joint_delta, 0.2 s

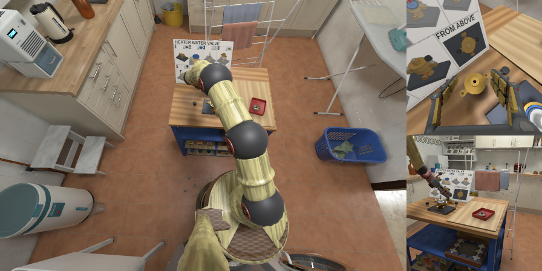R joints -22 53 23 61 -62 41 -67, 836 147 77, 48 -43 -77, -67 -74 -1, 86. Torso joints 308. Camera 41 195 956, 41 0 -91, 0 -100 0

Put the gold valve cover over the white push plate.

R500518505488487492512500
